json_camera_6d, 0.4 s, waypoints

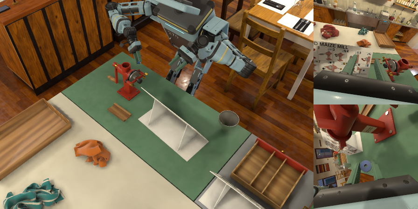R -121 -292 1999, 29 95 -6, -47 20 86, 31. L 98 -213 1666, -74 67 -4, -59 -62 52, 50. Base. Camera 1501, 0 -65 -76
{"right": {"position": [-0.121, -0.292, 1.999], "rotation": [-0.833, 0.223, -0.506, -0.468, 0.202, 0.860], "gripper": 0.031}, "left": {"position": [0.098, -0.213, 1.666], "rotation": [-0.318, -0.407, -0.856, -0.592, -0.619, 0.515], "gripper": 0.050}, "base": [0.000, 0.000, 0.000]}

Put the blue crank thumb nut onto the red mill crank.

{"right": {"position": [-0.221, -0.312, 1.990], "rotation": [-0.968, 0.249, -0.005, 0.036, 0.162, 0.986], "gripper": 0.000}, "left": {"position": [0.098, -0.213, 1.666], "rotation": [-0.323, -0.408, -0.854, -0.593, -0.617, 0.518], "gripper": 0.050}, "base": [0.000, -0.001, 0.000]}
